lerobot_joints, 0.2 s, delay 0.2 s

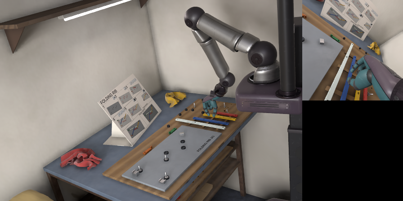R joints 12 62 -18 131 -22 -52 18, 379 -142 841, 0 0 -100, 97 -24 0, 7, tips 15 31 124, 16 62 125, 7 44 74, -10 41 66, -21 39 59. Torso joints 797. Base. Camera -252 1378 1661, 50 -77 -38, -86 -47 -18
{"j1.pos": 11.9, "j2.pos": 61.7, "j3.pos": -18.5, "j4.pos": 130.7, "j5.pos": -21.7, "j6.pos": -51.9, "j7.pos": 18.4, "grip.pos": 7, "thumb_x.pos": 14.6, "thumb_y.pos": 31.0, "thumb_z.pos": 124.0, "index_x.pos": 15.6, "index_y.pos": 62.5, "index_z.pos": 125.1, "middle_x.pos": 6.5, "middle_y.pos": 43.6, "middle_z.pos": 74.3, "ring_x.pos": -9.6, "ring_y.pos": 40.8, "ring_z.pos": 65.6, "little_x.pos": -21.5, "little_y.pos": 39.0, "little_z.pos": 59.2, "t1.pos": 797.1, "forward.pos": 0.0, "left.pos": 0.0, "turn_left.pos": 0.0}

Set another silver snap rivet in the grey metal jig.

{"j1.pos": 25.3, "j2.pos": 62.8, "j3.pos": -23.8, "j4.pos": 124.5, "j5.pos": -30.4, "j6.pos": -49.2, "j7.pos": 26.5, "grip.pos": 8, "thumb_x.pos": 14.6, "thumb_y.pos": 31.0, "thumb_z.pos": 123.9, "index_x.pos": 15.5, "index_y.pos": 62.8, "index_z.pos": 125.1, "middle_x.pos": 6.5, "middle_y.pos": 43.6, "middle_z.pos": 74.3, "ring_x.pos": -9.7, "ring_y.pos": 40.8, "ring_z.pos": 65.7, "little_x.pos": -21.3, "little_y.pos": 39.0, "little_z.pos": 59.3, "t1.pos": 797.3, "forward.pos": -0.1, "left.pos": 0.1, "turn_left.pos": 0.0}
